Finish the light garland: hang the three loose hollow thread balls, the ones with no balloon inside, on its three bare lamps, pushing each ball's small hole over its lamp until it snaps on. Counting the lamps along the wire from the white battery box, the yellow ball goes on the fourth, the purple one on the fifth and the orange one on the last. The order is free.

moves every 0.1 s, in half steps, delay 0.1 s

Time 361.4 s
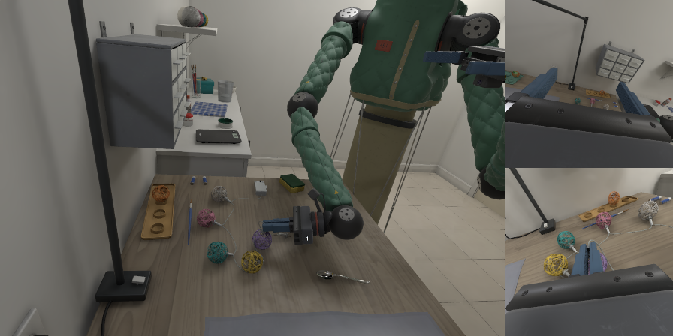C526 R519619405404524512512500599005e554560516 L592503391401507490490495599110e713590452

R495508509
R495508503 L499496504
R496500505
R498490506
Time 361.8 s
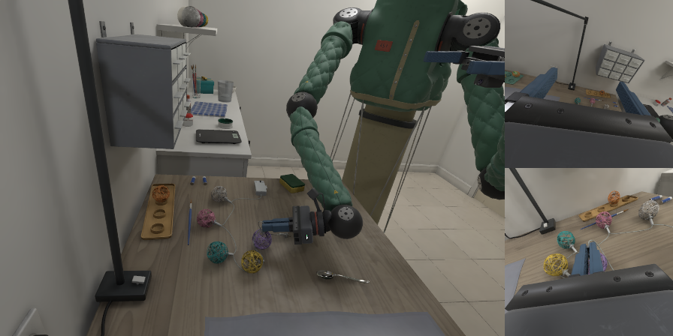C526 R518619405404525512512500599005e553560517 L592503391401507490490495599110e714590452

R498482506
R499474504
R502480504
hold
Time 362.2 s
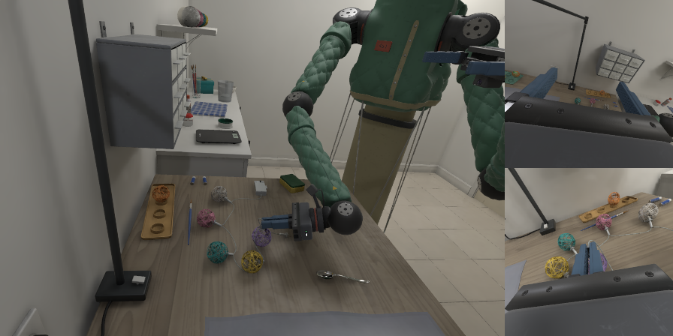C526 R518616406404526512512500599005e550559518 L591503391401507490490495599110e714590452

hold
hold
hold
hold
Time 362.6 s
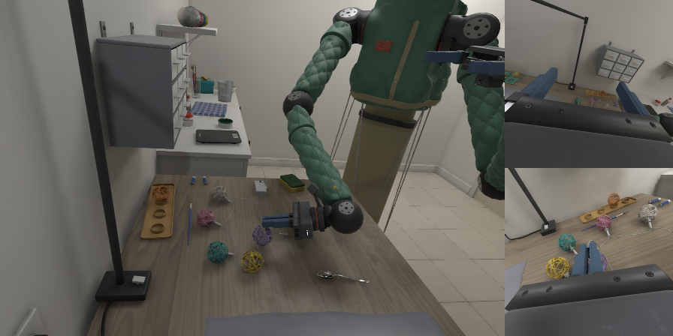C526 R518616406404526512512500599005e550559518 L592503391401507490490495599110e714590452

hold
R503496502496500489500
R507496501495500478500
R507496501494502469500
